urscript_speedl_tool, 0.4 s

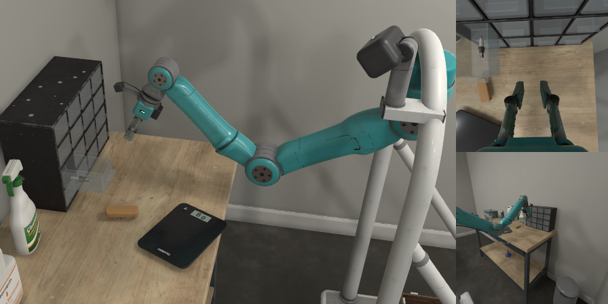R -252 954 1444, -44 89 7, 15 0 99, 31. Camera 1132, 2 58 82, 100 -4 0

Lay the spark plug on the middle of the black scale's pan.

speedl(in_tool([0.100, -0.211, -0.009, 0.00, 0.07, 0.01]), a=5)
rq_move(173)
